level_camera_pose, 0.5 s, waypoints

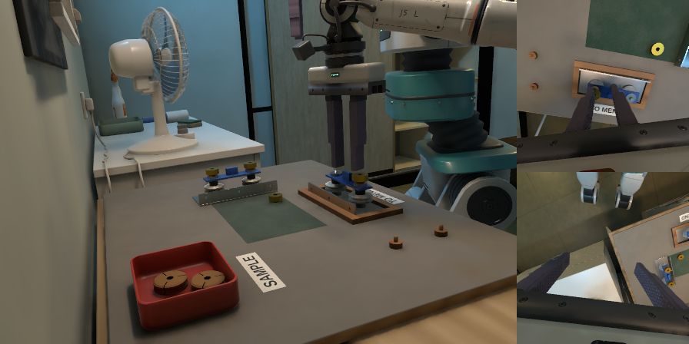R 112 -80 1179, 0 100 0, -16 0 -99, 128. L 144 173 718, 0 100 0, -63 0 78, 32. Base. Camera 273, -2 24 97, 100 8 0
R528480545500600500484500401128 L536543430500600500437500578032 B500500500

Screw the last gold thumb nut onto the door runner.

L517544440500600500401500486032
